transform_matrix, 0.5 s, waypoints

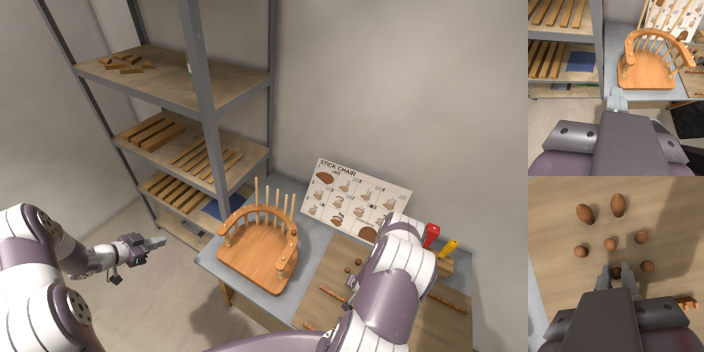R 315 -465 810, 29 -32 -90, -74 -67 0, 21. L 511 223 1074, 50 -65 -57, -81 -59 -3, 0. Base. Camera 24 -19 1774, 71 -16 -69, -22 -98 0
right matrix: 0.609 -0.739 0.288 0.315 -0.668 -0.674 -0.316 -0.465 0.427 0.000 -0.904 0.810; gripper: 0.021
left matrix: 0.317 -0.808 0.497 0.511 -0.479 -0.588 -0.651 0.223 0.818 -0.032 -0.574 1.074; gripper: 0.000
base: 0.000 0.000 0.000

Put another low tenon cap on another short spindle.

right matrix: 0.650 -0.695 0.306 0.328 -0.628 -0.719 -0.297 -0.445 0.427 0.001 -0.904 0.878; gripper: 0.000
left matrix: 0.317 -0.808 0.497 0.510 -0.480 -0.588 -0.651 0.223 0.818 -0.032 -0.574 1.074
